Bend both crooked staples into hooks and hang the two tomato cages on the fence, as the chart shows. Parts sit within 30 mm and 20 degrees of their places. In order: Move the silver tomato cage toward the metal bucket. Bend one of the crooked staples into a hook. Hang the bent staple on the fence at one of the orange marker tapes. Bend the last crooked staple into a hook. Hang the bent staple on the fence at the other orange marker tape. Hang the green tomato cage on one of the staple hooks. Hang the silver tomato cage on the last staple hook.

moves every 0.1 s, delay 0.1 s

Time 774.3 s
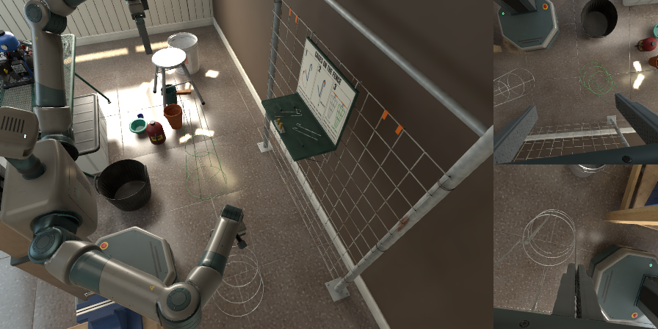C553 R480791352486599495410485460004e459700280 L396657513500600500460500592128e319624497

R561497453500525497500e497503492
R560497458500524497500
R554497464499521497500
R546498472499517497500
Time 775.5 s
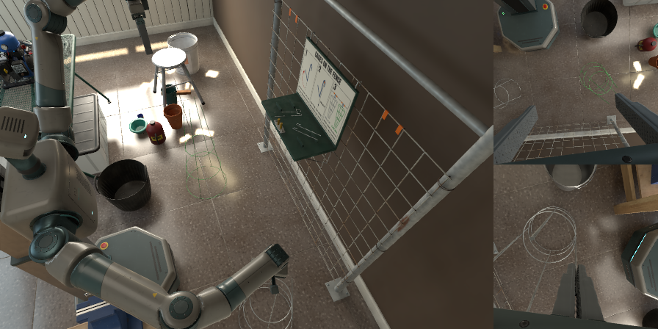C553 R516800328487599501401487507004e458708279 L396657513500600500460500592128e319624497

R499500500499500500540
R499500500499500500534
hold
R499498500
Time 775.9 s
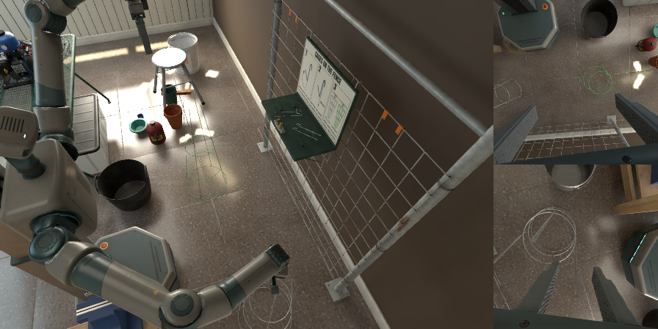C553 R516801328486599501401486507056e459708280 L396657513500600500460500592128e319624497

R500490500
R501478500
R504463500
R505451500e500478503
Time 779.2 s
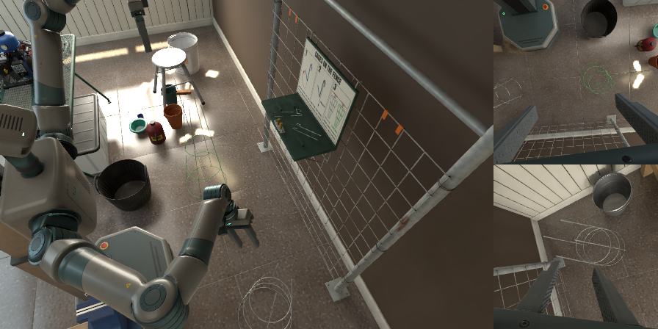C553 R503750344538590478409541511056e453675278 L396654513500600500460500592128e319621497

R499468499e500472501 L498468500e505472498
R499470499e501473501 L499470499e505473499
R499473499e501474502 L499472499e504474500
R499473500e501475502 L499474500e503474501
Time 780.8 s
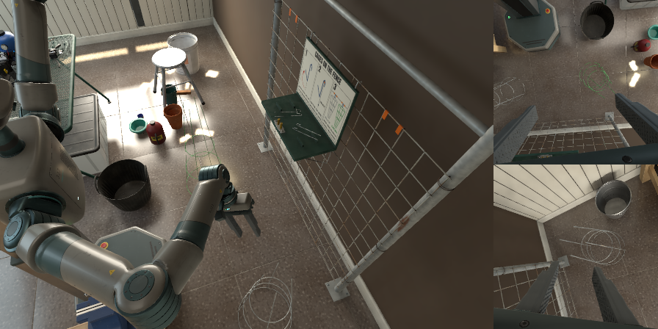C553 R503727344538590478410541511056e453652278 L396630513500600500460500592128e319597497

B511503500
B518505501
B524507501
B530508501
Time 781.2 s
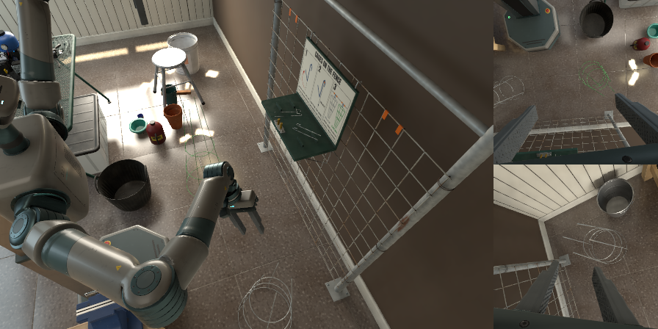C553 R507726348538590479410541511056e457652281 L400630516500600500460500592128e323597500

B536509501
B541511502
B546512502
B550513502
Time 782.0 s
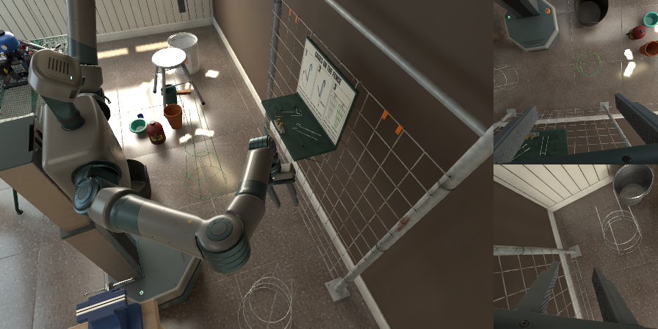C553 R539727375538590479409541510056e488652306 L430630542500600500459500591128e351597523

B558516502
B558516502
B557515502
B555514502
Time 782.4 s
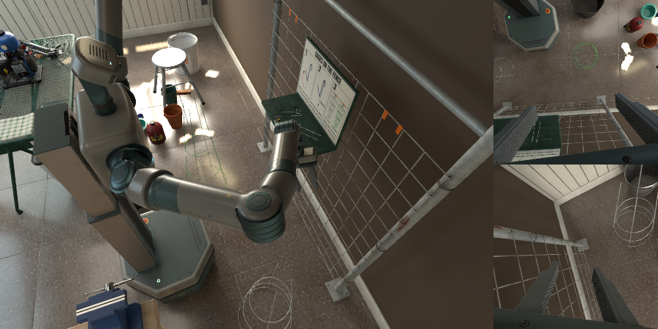C553 R559726392538590479409541510056e508652323 L449630559500600500458500591128e370597540

B552514502
B548513501
B544511501
B539510501
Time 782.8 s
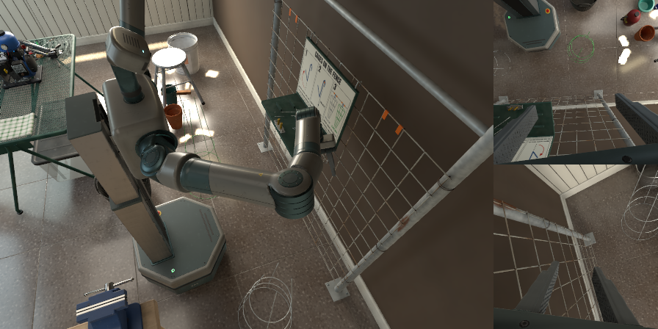C553 R577727407538590479409541509056e526651338 L466630574500600500458500591128e387597554

B534509502
B528508501
B522506501
B516504500
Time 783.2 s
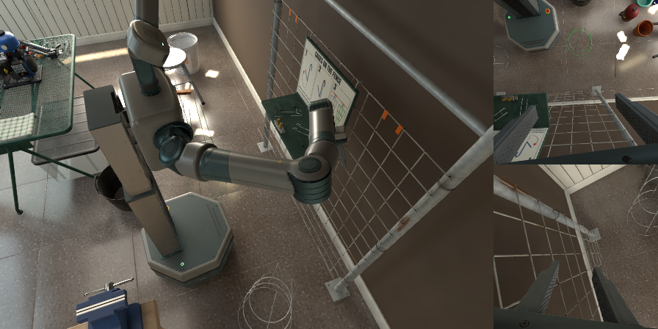C553 R588727417538590479409541509056e539651349 L477630583500600500458500591128e399597564

B509502500
hold
hold
hold
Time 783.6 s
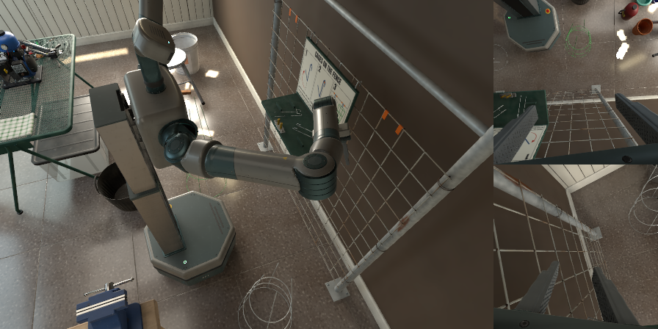C553 R590726419539590479409541509056e542651352 L479630585500600500458500591128e402597567

hold
hold
hold
hold
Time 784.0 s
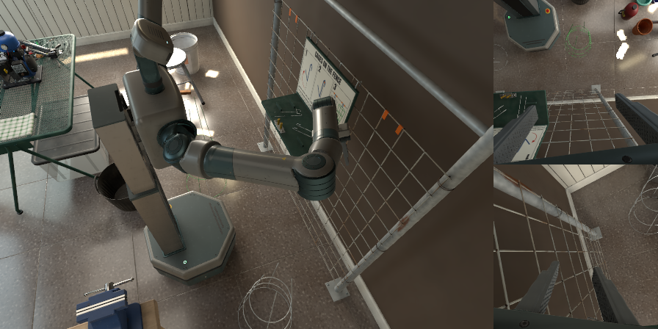C553 R590726419539590479409541509056e542652352 L479630585500600500458500591128e403597567

hold
R492491507502502499500 L498507496496500495460
R485482517505505499500 L500518494491499489460
R474469532508509498500 L501532491485499481460
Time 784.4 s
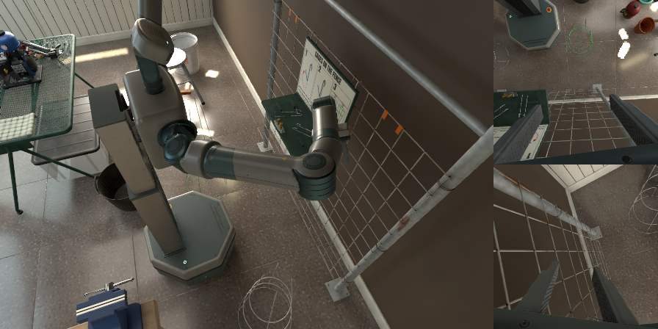C553 R589725420539590480409541511056e542651352 L479631584502600498458503590095e402597568

R466460542510512498500 L502542489480498475466
R460454549512514498500e500472528 L502548485476498470500
R459452550513515498500e499469531 L504550483475498469500
R460453549513515498500e497468532 L506551480475499468500
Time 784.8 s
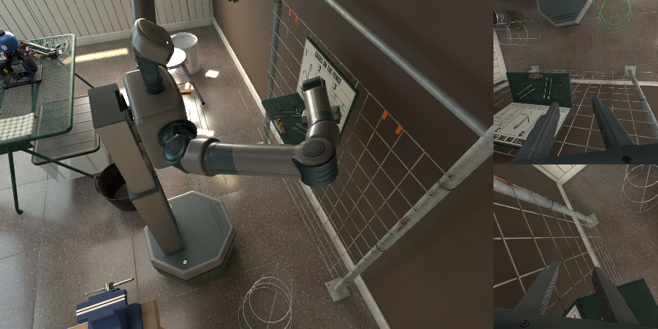C553 R580714432539591485412541525056e542645358 L480643581526595481460529587054e384611581

R462454547513515499500e496469533 L508550479476499469500
R466459542512513499500 L509551478477499470500e457613537
R469463537510512500500 L510550478479498471500e464617527
R476472527508509500500 L511550477481498472500e476620518
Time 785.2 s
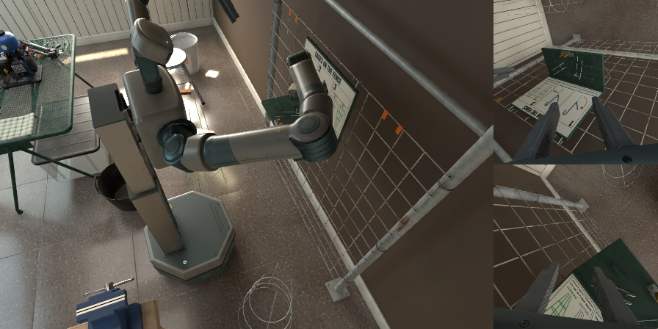C553 R565697450539592493420537548056e541634368 L483664575561567457478566572054e365645597

R484482516e498490512 L514550475483499474500e487625510
R492491507503503500500e499496508 L517552473485499476500e498623500
L521554470487500478500e503609492
L525557468491500481500e505590487
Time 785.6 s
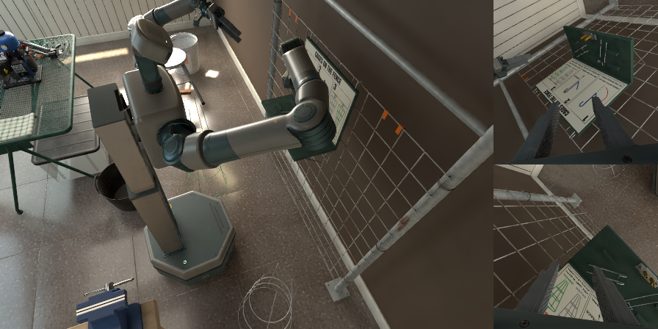C553 R560691456538592495424534555056e539629373 L489681567577536448500582557054e359687601

R499499499 L529558467495500485500e510563489
L532556467499500491500e519542495
L533551468504501497500e531532500
L534545469507502501500e541528502
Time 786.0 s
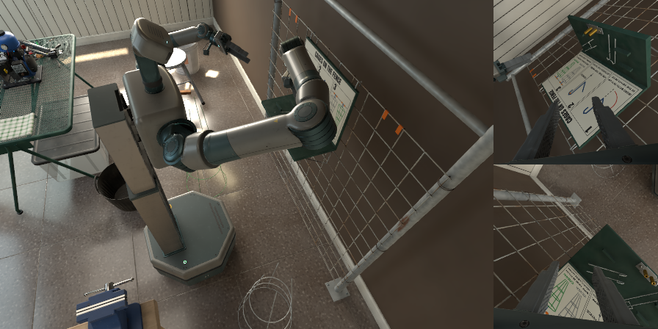C553 R560691456538592496424534556056e539628374 L499701557582520446514584552054e362712598

R500499498 L536540470511503506500e554530502
L537536470514503510500e567532500
L538534471517503513500e578528498
L540531472519504517500e592524495
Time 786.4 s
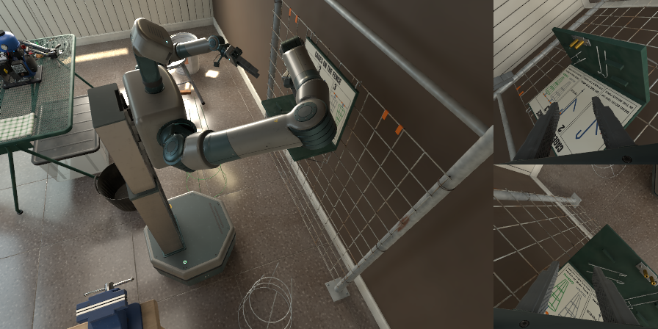C553 R560691456538592495424534556056e539628374 L512715546578531446511578561054e378723598

L541529473521505520500e602510493
L541525473523505522500e609496490
L540522474524506524500
L538518475525506525500
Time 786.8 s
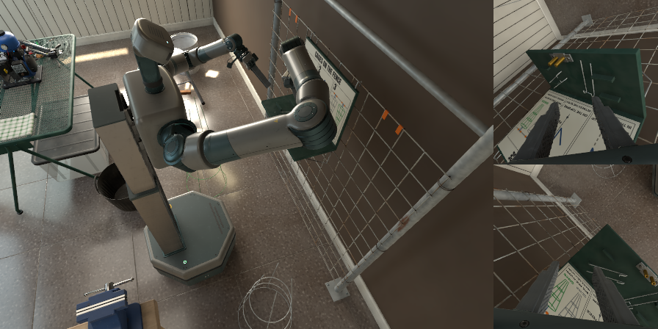C553 R560691456538592495424534556056e539628374 L526726537564560452499563578054e410729597

L537515477526507527500
L536512478527507528500
L534509479527507529500e601443456
L532507480526507528500e590431453
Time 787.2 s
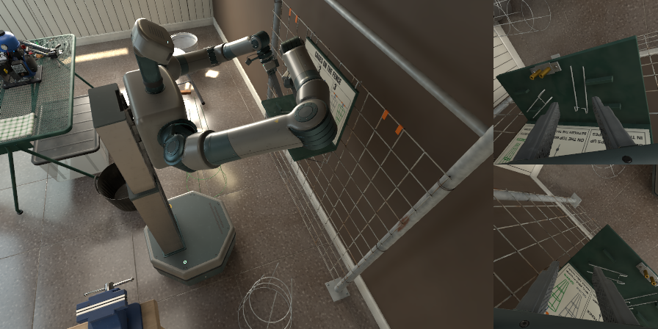C553 R560691456538592495424534556056e539628374 L540732530536588469490536593054e448717589

L529506483525507527500e578428449
L523510487521506523500e561435452
L515521492515503516500e538456465
L508529496508501508500e520477480
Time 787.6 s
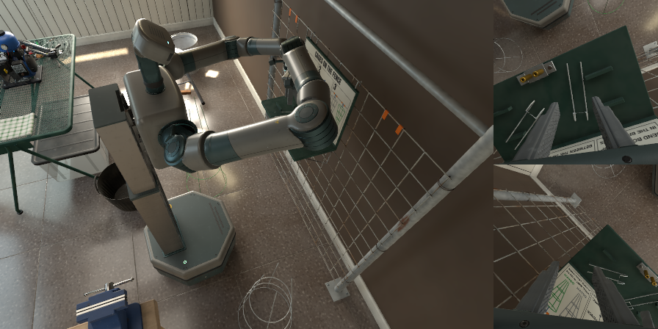C553 R560691456538592496424534556056e539628374 L549734525507599491491510599054e476694574

L502531499503501503500
L499524501
L498514500
hold
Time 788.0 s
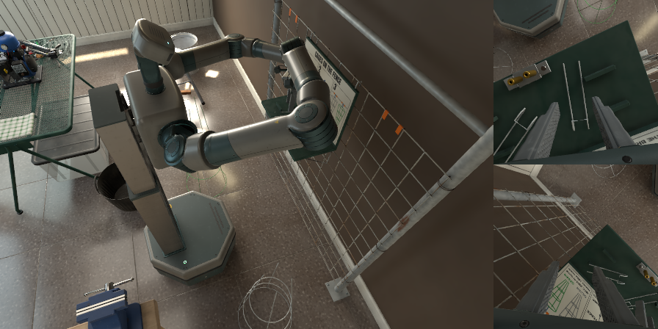C553 R560691456538592496424534556056e539628374 L551745524499600498492502600054e480689569

L499501499
hold
hold
hold
hold
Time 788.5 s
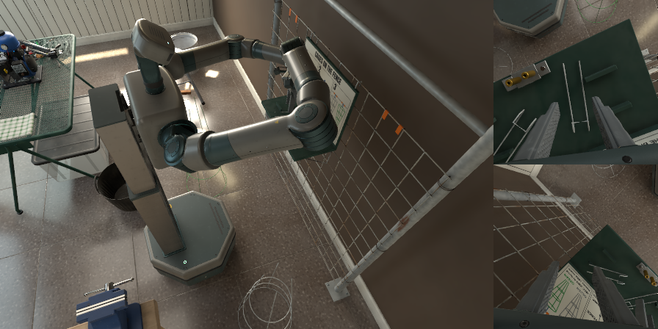C553 R560691456538592496424534556056e539628374 L551746524499600498492502600054e480690569

L498498500
hold
hold
L498498500
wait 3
L499506500
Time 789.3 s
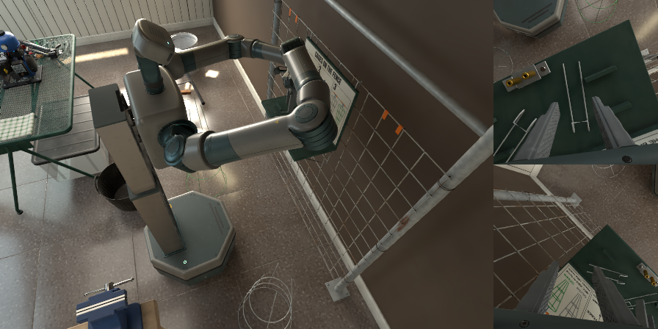C553 R560691456538592496424534556056e539628374 L551745524499600498492502600054e480690570

L499514500501499500500
L498523501
L498526501
L498523501
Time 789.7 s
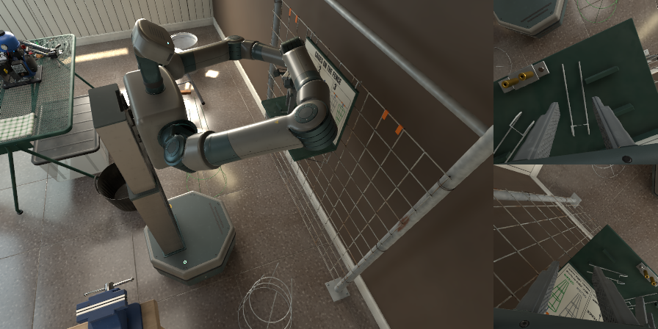C553 R560691456538592496424534556056e539628374 L551749524499600498492501600054e480692569

L499517500
L499509500
L499504500500500500460
L499500500500500500460
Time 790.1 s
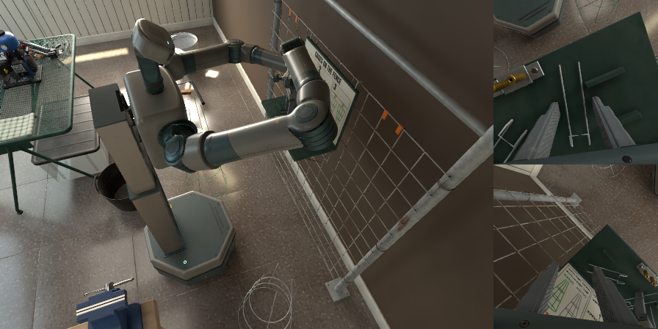C553 R560691456538592496424534556056e539628374 L551756524499600499491501600054e479696569

L499500500500500500460
L499500499500500500490
R498500500500499501500 L499498499500500500490
R494500503500495504500 L499493499499500500490
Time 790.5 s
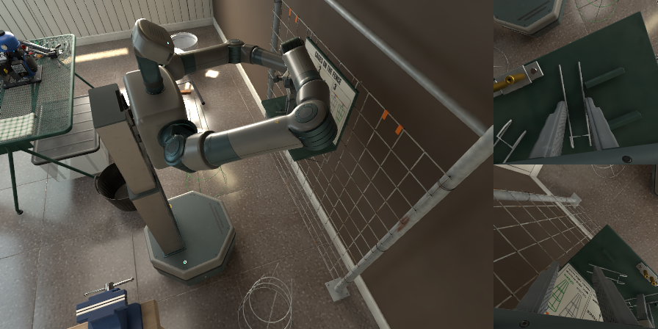C553 R560691456538592496424534556056e539628374 L551756524499600499491501600031e479696569

R488501507500489508500 L498485499
R479502514500481513500 L497473499499501499500
R471503519501474517500 L495465496498503499500
R467503522503470520500 L489461488494510497500e495485508
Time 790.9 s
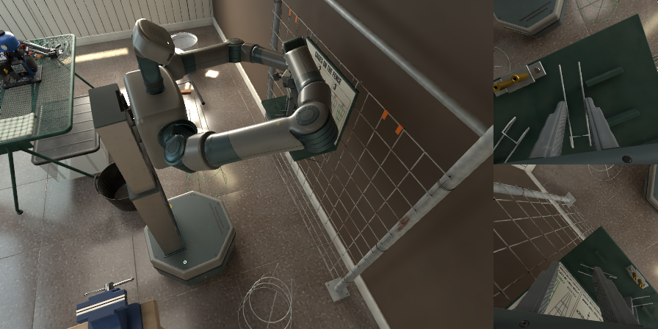C553 R557692458531595499416527547056e540630374 L551752524499600498492502600031e479695569

R467503523504468521500 L482463478489518496500e490490513
R468503523506467520500 L475465468485525493500
R469503524508466519500 L469466463482529490500
R470502524511466518500 L467465460481531488500
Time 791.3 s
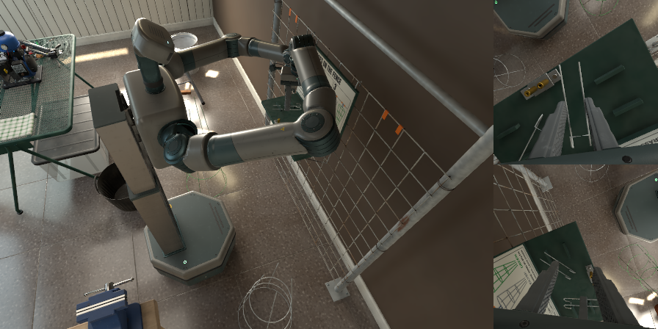C553 R546693465506599509401505513056e544637375 L546740517503599488509512599031e476691574

R471501524512467517500e513530509 L466466459481532486500
R473501524514468516500e513531511 L466466458482532484500
R475500522514470515500e512530513 L467465458482531482500
R481500518512477511500 L467464459482530480500
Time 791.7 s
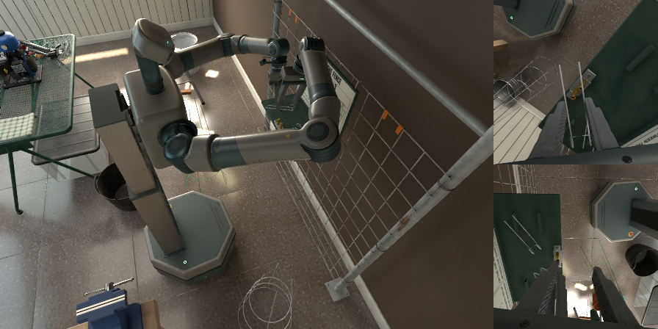C553 R538694472483597518403487478056e548647377 L537730505510594468542525587031e469694580

R487500512508485508500 L467465460483528479500
R493499506505492504500 L471470466486524481500
L477476473489518485500
L486485483493511491500
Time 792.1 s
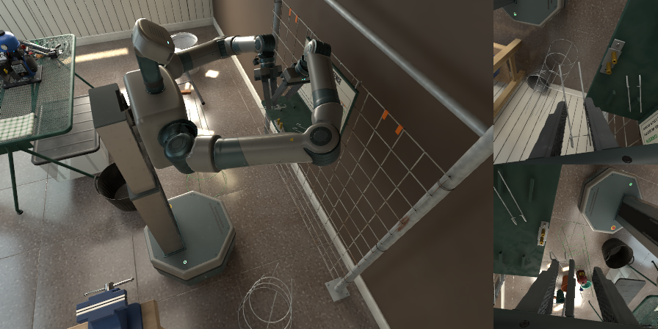C553 R532694478464591523415479451056e551653380 L525717490517582445577524559031e464700584

hold
hold
hold
L499499500500500499500
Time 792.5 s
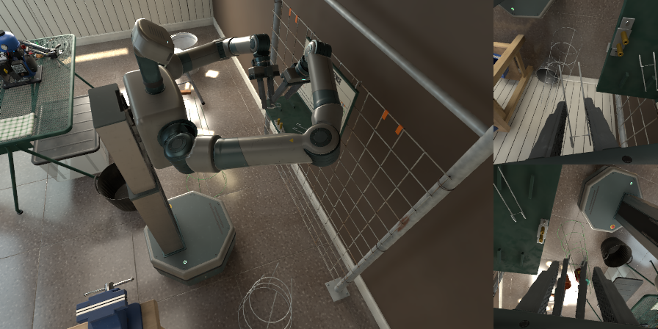C553 R531694478464590523416479450056e551654380 L522714486517577439584521550031e463703584

hold
hold
R497503501
R495507502499500499500
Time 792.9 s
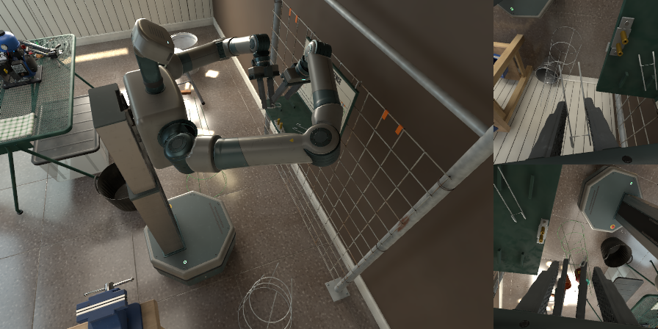C553 R531694478464590523416479450056e551654380 L522714486518577438584520550031e462703584

R493513505498499499500
R491516506498498498500
R490518508498498498500
R490518508498498498500
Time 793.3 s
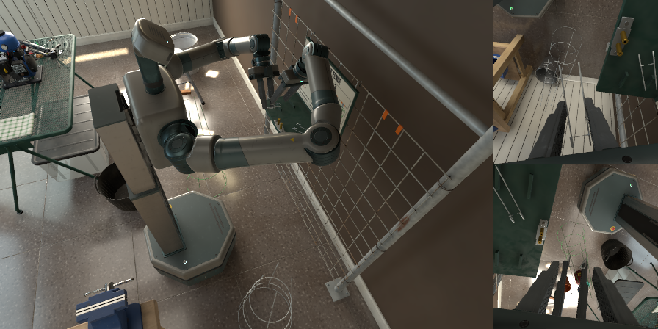C553 R530698479464591521416479450056e551655382 L522714486518577438584520550031e462703584

R491516507498499499500
R493513505498499499500
hold
R497503501500500499460
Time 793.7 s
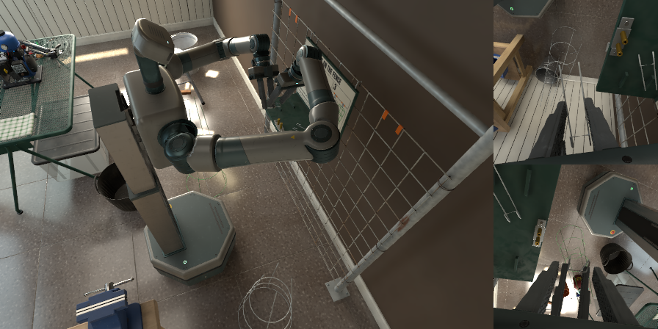C553 R527704482466592519417479449056e552657386 L522714486518577438584520550031e462703584

R498500499500500500460
R499499499500500500460
R500499500500500500490
R500500500500500500490 L498499499500501500524
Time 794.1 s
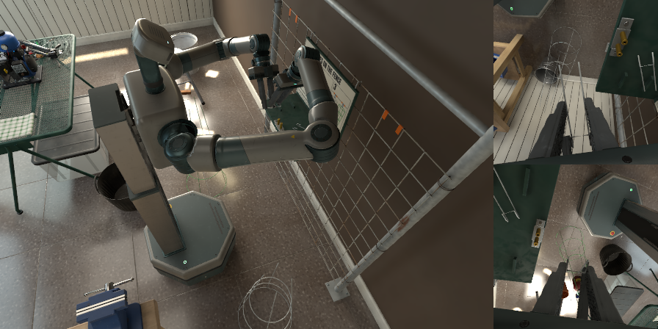C553 R526705482466592518417479449032e552657386 L522714486518577439584520550031e462703584

R500500500500500500490
hold
hold
L499498500
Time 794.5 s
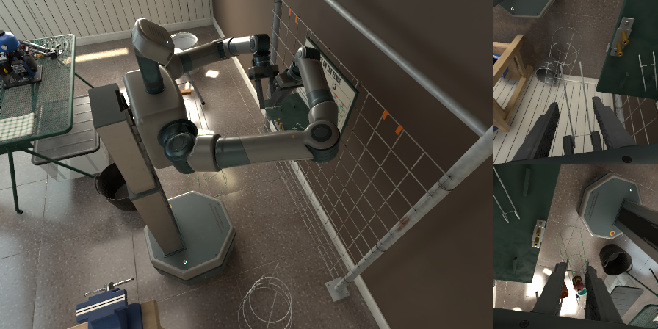C553 R527705482466592518417479449032e552657387 L522714486518577438584521550055e462703584

L498492505
L496484512
R499499500499502500500 L495472522500500501500
R499499502497506500500e499494504 L495462530500500504500
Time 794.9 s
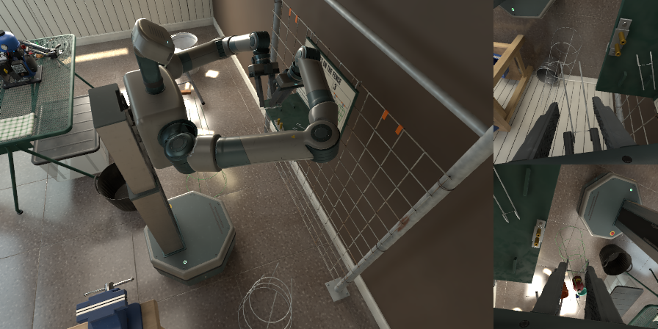C553 R527705482466592518417479449032e552657387 L522711488518577438584521550055e462701585

R500500504493513501500 L499454539500499509500
R502500507490520502500 L504451546500498514500
R503501509487525502500 L509452552497496518500
R503501510486528502500 L512456556493494520500
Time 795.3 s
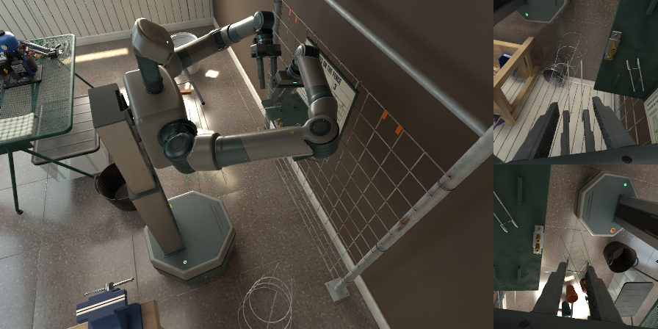C553 R527705483467593516411475461032e552654389 L521698500512578438582528551055e460692588

R503501509485529501500e495482521 L514465560487491521500
R503500510486529501500e494481521 L516476562482489521500
R502501510486529501500 L517490560477488520500
R503501510486530500500 L516501555475488517500
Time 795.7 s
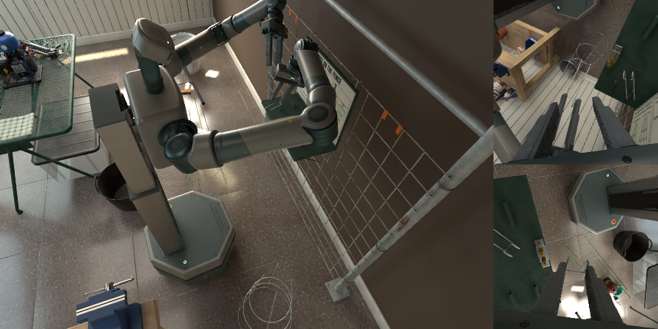C553 R529706487470595510405469502032e550648395 L527684523499568426565557551055e459686589

R503501509486530500500 L513507542478490513500
R503501509486530499500 L509507527485493508500
R503501508487530499500e492484523 L504504512492497504500
R503501508487530498500
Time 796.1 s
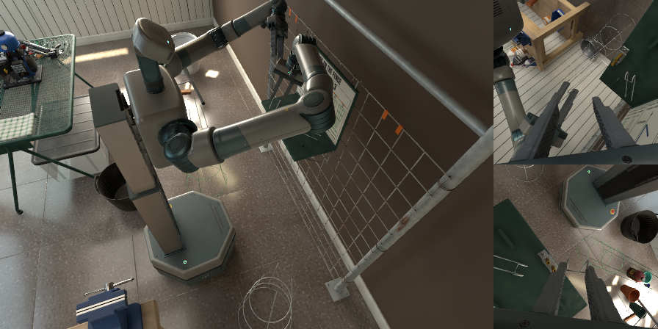C553 R530707491472596504412473540032e548643402 L531686537499548412551576541055e456693590

R503501508488530497500
R504501508488530497500 L500500498
R504501509488530497500
R504501509488530497500e489487525
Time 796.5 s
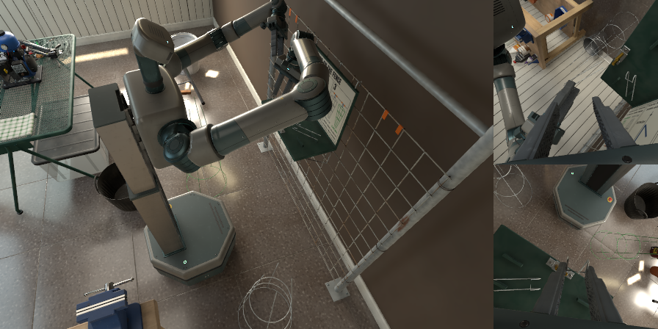C553 R531707494475597499429483568032e544637409 L531686537499546411550577540055e456694590

R503502508488529496500
R503504507489526497500
R504511506492519499500
R504518503495512501500
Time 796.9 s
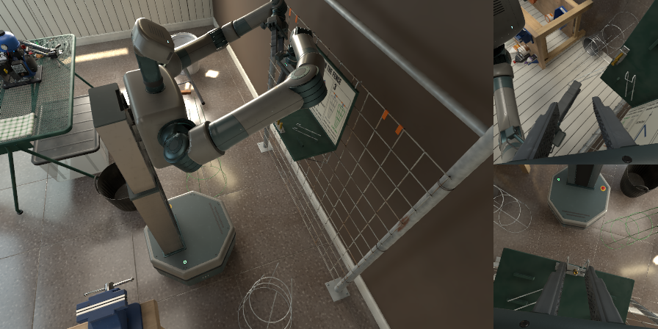C553 R533708498478597492459498591032e540633417 L531687538499546411550577540055e456693590

R504521501497506502500
R504518499498502502500
R502511499
R500505499500500501500
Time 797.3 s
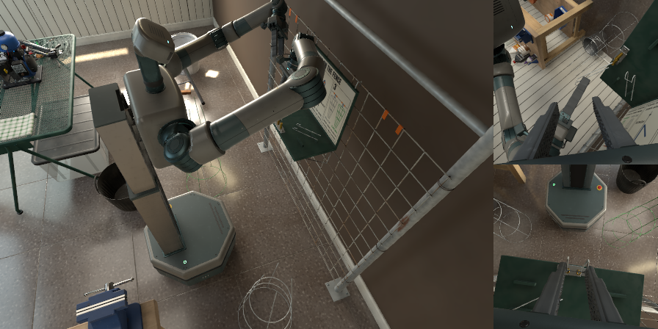C553 R534715499475596490466501594032e541636421 L531687537499546411550577540055e456693590

hold
hold
hold
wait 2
L499499498
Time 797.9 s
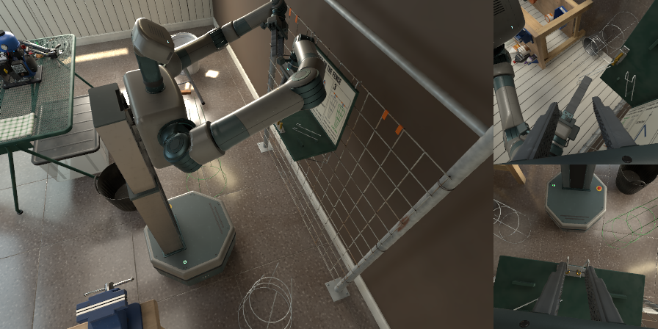C553 R534716499474596490466501594032e542638421 L531687538499546411550577540055e456693590

R499498497 L499499496
hold
hold
hold
hold
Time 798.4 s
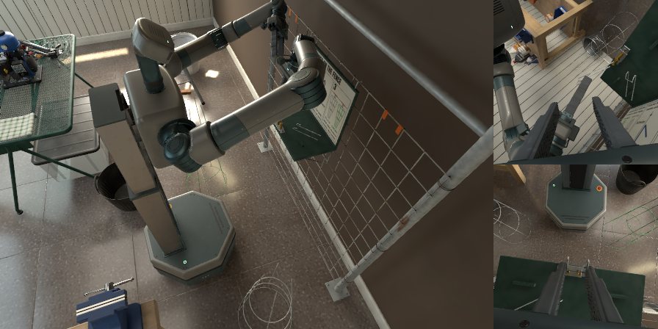C553 R534716499474596490466501594032e542638421 L531687537499546411550577540055e456694590

R502500499500500502500
R504501500499500505500
R507502501498500508500
R510502502497500510500
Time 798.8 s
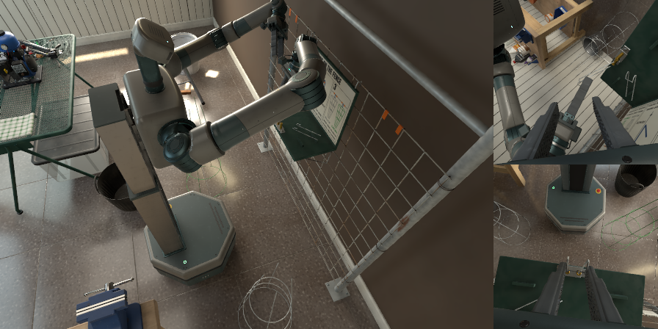C553 R535716499471595489466500594032e542639422 L531687537499546411550577540055e456694590

R511502503497500512500e502524522
R511502502497500512500 Le501496500
R510502501497500511500 L499498498
R507501501498500508500
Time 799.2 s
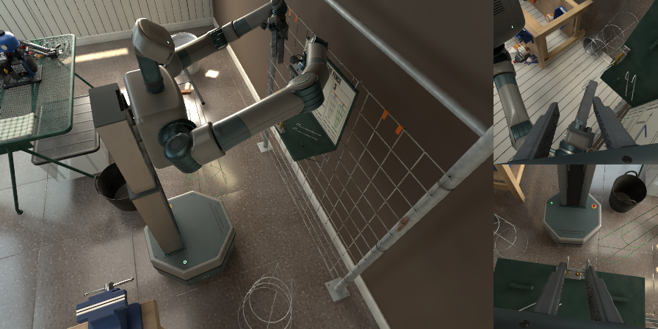C553 R539717500458590486466499594032e543646427 L531687537499546411550577540055e456694590

R504502500
R501504499
R500506498
R499509498
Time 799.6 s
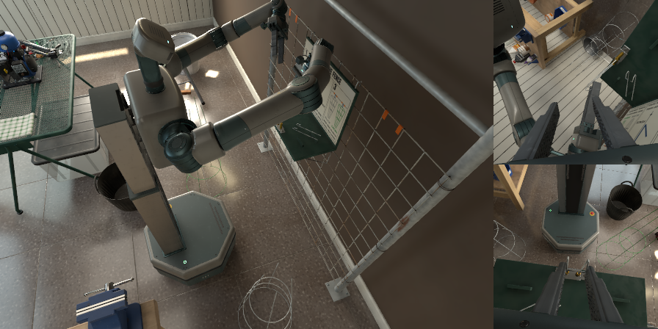C553 R541718501454587485466499594032e543650431 L531686537499546411550577540055e456693591

R499508498
R500507499
R500504499500500500500
hold
